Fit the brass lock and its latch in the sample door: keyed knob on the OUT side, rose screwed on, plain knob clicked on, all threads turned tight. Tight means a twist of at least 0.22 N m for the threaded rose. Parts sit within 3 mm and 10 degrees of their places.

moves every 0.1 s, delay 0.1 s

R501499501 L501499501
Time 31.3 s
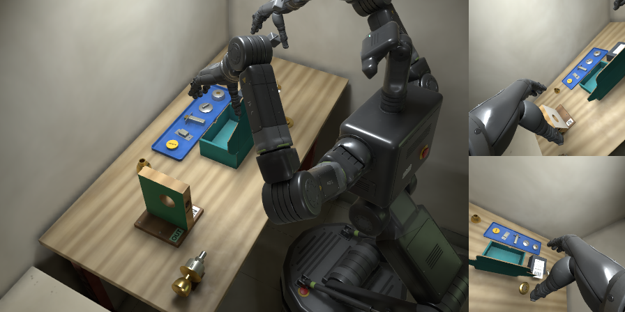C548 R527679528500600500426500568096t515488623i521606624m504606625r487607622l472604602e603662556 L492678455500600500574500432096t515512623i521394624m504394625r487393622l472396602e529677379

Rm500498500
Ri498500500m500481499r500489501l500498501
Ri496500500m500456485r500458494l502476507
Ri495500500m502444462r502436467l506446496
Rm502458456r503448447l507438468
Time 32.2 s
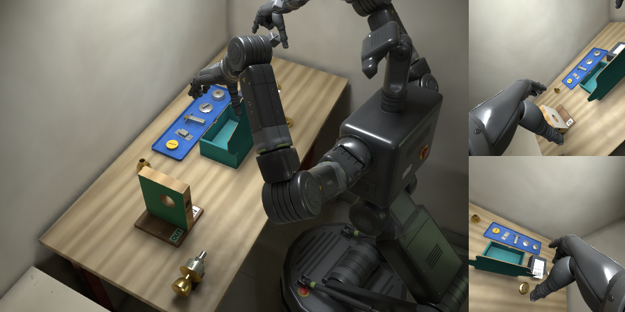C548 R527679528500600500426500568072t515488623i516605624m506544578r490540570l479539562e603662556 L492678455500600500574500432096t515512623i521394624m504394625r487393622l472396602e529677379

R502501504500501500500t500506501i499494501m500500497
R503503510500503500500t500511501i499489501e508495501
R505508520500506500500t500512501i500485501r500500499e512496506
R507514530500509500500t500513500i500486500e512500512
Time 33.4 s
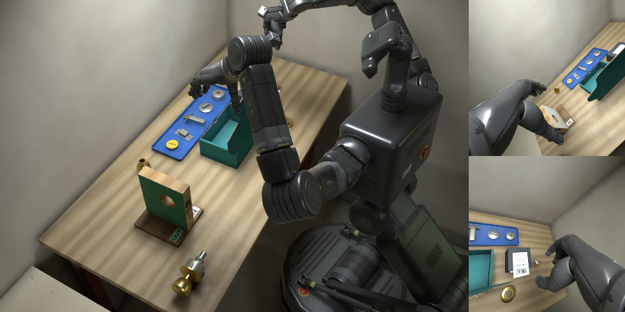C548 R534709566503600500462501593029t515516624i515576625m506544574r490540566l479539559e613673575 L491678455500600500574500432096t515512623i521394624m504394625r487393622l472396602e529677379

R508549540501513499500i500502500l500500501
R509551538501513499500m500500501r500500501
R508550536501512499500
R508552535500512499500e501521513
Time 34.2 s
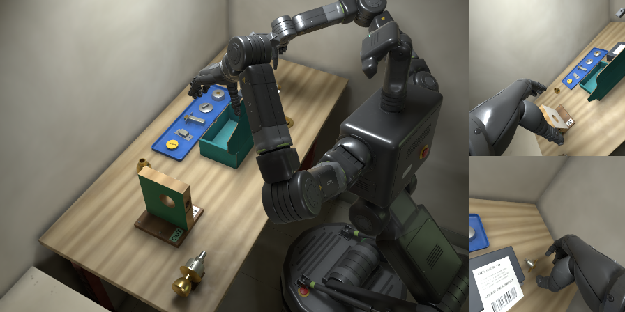C548 R539750594506600500494501600031t515515624i515578625m506544574r490540566l479539560e614692587 L491678455500600500574500432096t515512623i521394624m504394625r487393622l472396602e529677379

R506551523501507500500
R505543518501505500500
R504532512500503500500e497521505
R504522507500502500500e499516504
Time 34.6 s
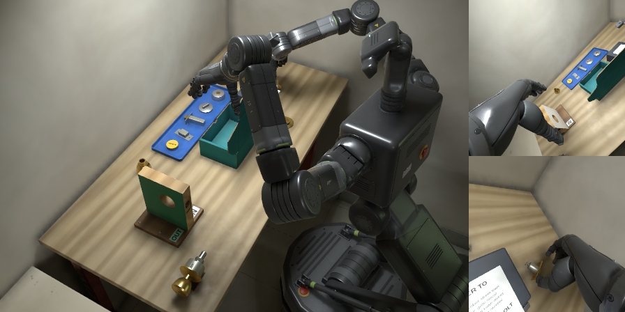C548 R540768601506600500502500600031t515515624i515578625m506544574r490540566l479539560e613701590 L491678455500600500574500432096t515512623i521394624m504394625r487393622l472396602e529677379

R503512503e501510503
hold
hold
hold
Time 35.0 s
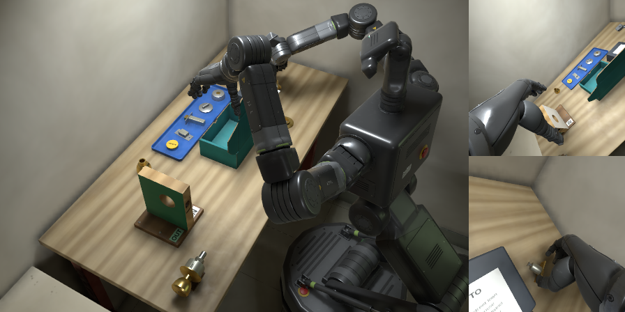C548 R541772602506600500503500600031t515515624i515578625m506544574r490540566l479539560e613704591 L491678455500600500574500432096t515512623i521394624m504394625r487393622l472396602e529677379

hold
hold
R502498500
hold
R502498500
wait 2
R501503500t500505500i500497500
R502508500t500506500i500495500
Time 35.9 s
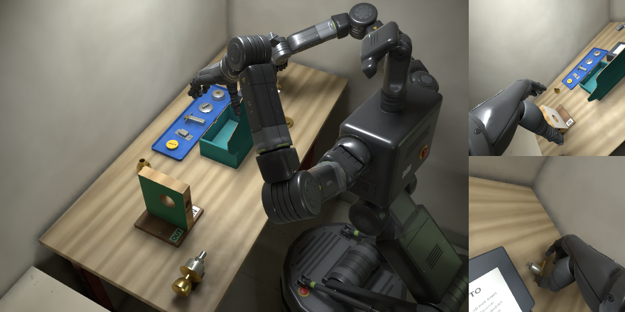C548 R541771602506600500503500600030t515515624i515578625m506544574r490540566l479539560e613704591 L491678455500600500574500432096t515512623i521394624m504394625r487393622l472396602e529677379

R502516500t500506500
R502519500t500504500i500496500
R502519500t500504500i500496500
R502517500t500504500i500496500
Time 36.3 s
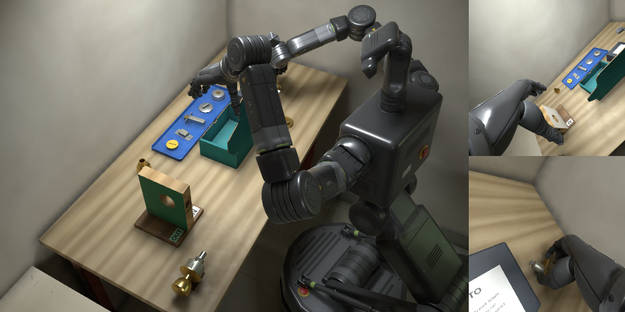C548 R541778602506600500503500600021t515522624i515573625m506544574r490540566l479539560e612707591 L491678455500600500574500432096t515512623i521394624m504394625r487393622l472396602e529677379

R502512500t500504500i500496500
R502507500t500504500i500496500
R502502500t500504500i500496500
Rt500504500i500496500
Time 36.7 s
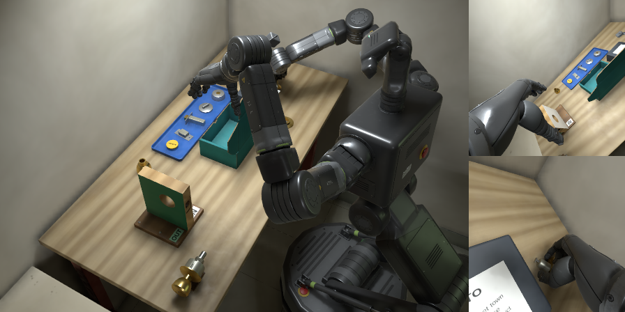C548 R542782602506600500503500600014t515527624i516568625m506544574r490540566l479539560e612709591 L491678455500600500574500432096t515512623i521394624m504394625r487393622l472396602e529677379

Rt500504500i500496500
Rt500504500i500496500
Rt500504500i500496500
Rt500503499i500497499
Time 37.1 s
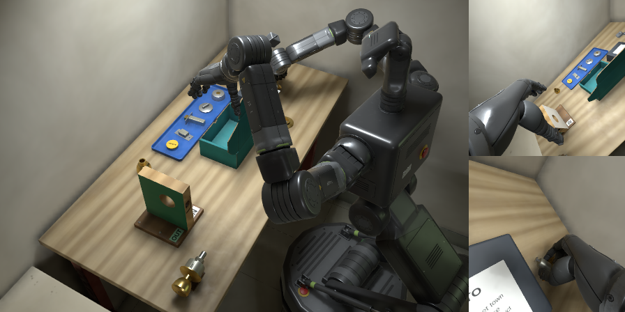C548 R542782602506600500503500600008t515531625i515564626m506544574r490540566l479539560e612709591 L491678455500600500574500432096t515512623i521394624m504394625r487393622l472396602e529677379

Rt500509497i501491497m500500498r500500498l500501498
Rt501515495i502485495m500500497r500500497l501500497
R501496500t501517495i502484495m500500497l501500497
R501492500m500500497r500500497l501501497
R501482500t502517495m500500497r500500497l501500497
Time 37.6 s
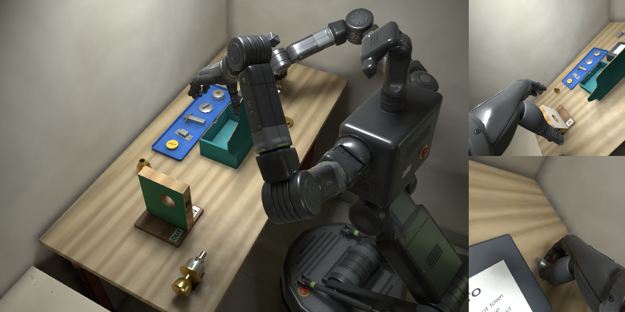C548 R542782602506600500503500600006t515532624i515563625m506544571r490540563l479539557e612709591 L491678455500600500574500432096t515512623i521394624m504394625r487393622l472396602e529677379

R502474499m500500497l501500498
R506467496i503484495m500500497r500500497l500500498
R512466491
R523472480t501516495m500500497r500501497l500500498
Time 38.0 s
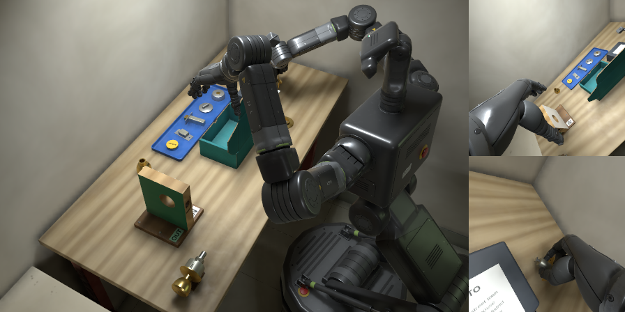C548 R543772601506600500503500600006t515532624i516563625m506544568r490540560l479540554e615703591 L491678455500600500574500432096t515512623i521394624m504394625r487393622l472396602e529677379

R534480470
R543492461m500500497r500501498l500501498
R547498458
R547503459e519495504
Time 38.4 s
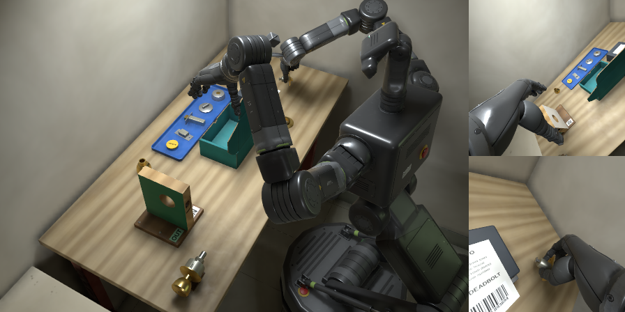C548 R556766589506600500503500600006t515532624i516563625m506544565r490541557l479540552e624699593 L491678455500600500574500432096t515512623i521394624m504394625r487393622l472396602e529677379

R541503464t502516495m500501498r500501499l500501499e513494502
R530503473e506491498
R520503483e503488497
R510501492r499501499e501490497 L501499500
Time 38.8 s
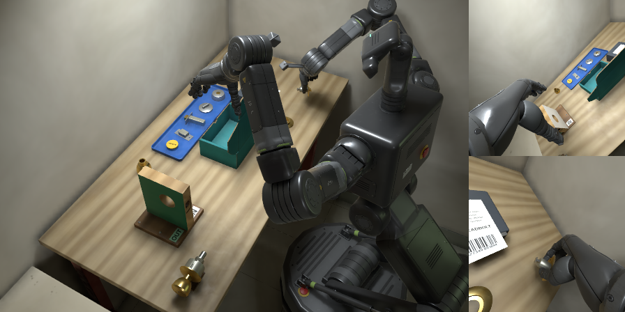C548 R570767576506600500503500600007t515532624i516563625m506545563r490542556l478541551e628696593 L492678455500600500574500432096t515512623i521394624m504394625r487393622l472396602e529677379

Re500494498
hold
hold
hold
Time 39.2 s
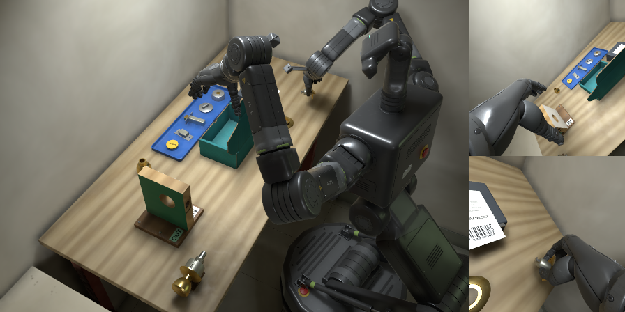C548 R571767575506600500503500600007t515532624i516563625m506545562r490543556l478541551e628694593 L492678455500600500574500432096t515512623i521394624m504394625r487393622l472396602e529677379

hold
hold
R500500500
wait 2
R501500501
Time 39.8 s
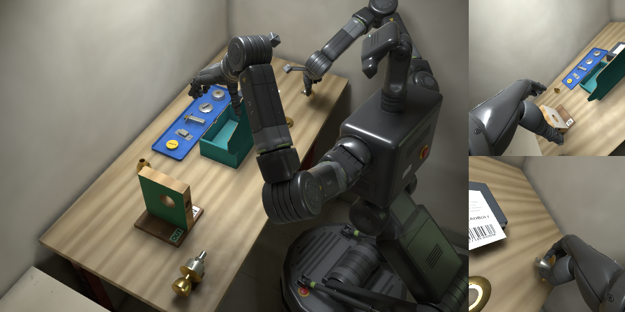C548 R571767575506600500503500600007t515532624i516563625m506545562r490543556l478541551e628694593 L492678455500600500574500432096t515512623i521394624m504394625r487393622l472396602e529677379

hold
hold
R501498500
R501496500 L501500501
R501493500e502502501 Le500497497
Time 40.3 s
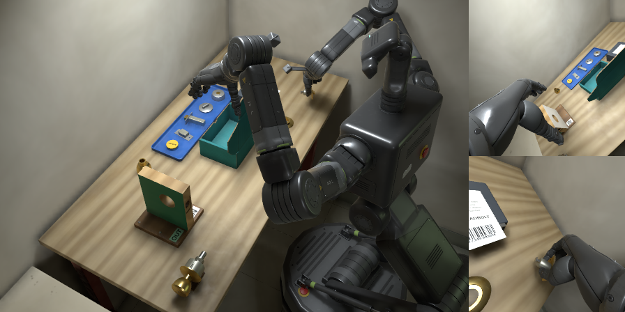C548 R571767575506600500503500600007t515532624i516563625m506545562r490543556l478541551e628694593 L492678455500600500574500432096t515512623i521394624m504394625r487393622l472396602e529677379

R501490500e503501502 Le499495495
R501488500e503498500 Le499493494
R502487500e503494499 Le499494494
R501484500e504491498 Le499493494
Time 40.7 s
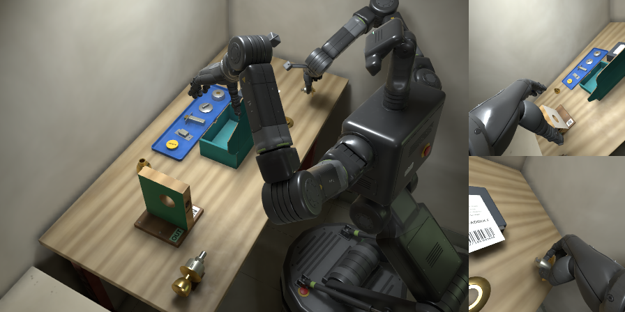C548 R571764575506600500503500600007t515532624i516563625m506545562r490543556l478541551e629694593 L492678455500600500574500432096t515512623i521394624m504394625r487393622l472396602e529675377

R501481501t503516495e504488498 Le499492493
R501479501e504485497 Le498491492
R501479500e504483497 L501500500e498490492
R501478500500500501500e503482496 Le498490492
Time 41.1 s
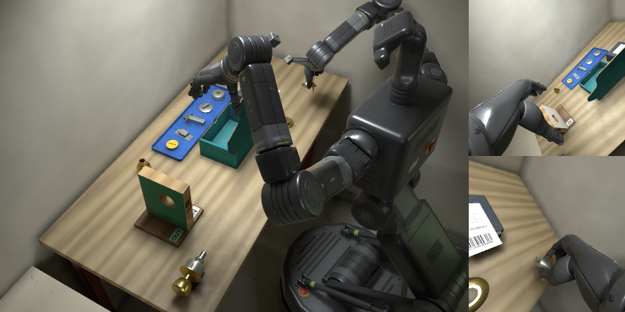C548 R571756575506600500503500600007t516532624i516563625m506545562r490543556l478541551e631688592 L492678455500600500574500432096t515512623i521394624m504394625r487393622l472396602e528671374

R501477500e504482497 Le498490492
R501476501e504481497 Le497490493
R501475501e503480497 Le497491493
R500475501e502480497 Le496492494
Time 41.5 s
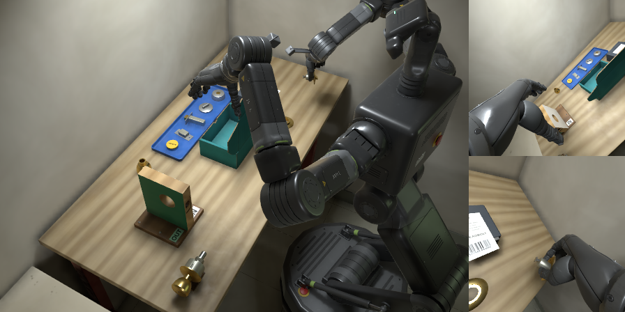C548 R571747574506600500503500600007t516532624i516563625m506545562r490543556l478541551e632680591 L492678455500600500574500432096t515512623i521394624m504394625r487393622l472396602e527667371

R500476500e502481497 Le496492495
R500476501e502480497 Le496493495
R501479501e502482498 L501499501e496494496
R501479501e501483498 Le495496497
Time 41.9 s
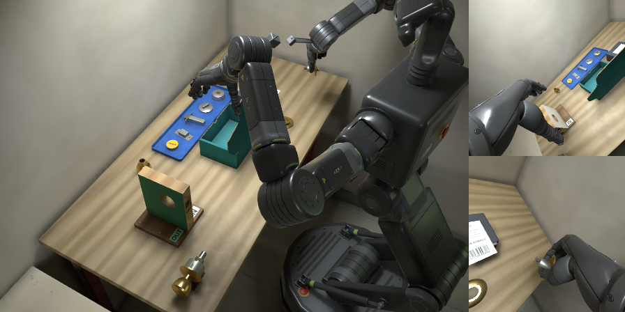C548 R571738575505600500503500600007t516532624i516563625m506545562r490543556l478541551e633673589 L492678455500600500573500432096t515512623i521394624m504394625r487393622l472396602e526665369

R501480501e501483499 Le495497497
R501481501e501484499 Le495498498
R501484501e500487499 Le495500499
R501487501e500491500 Le495501500
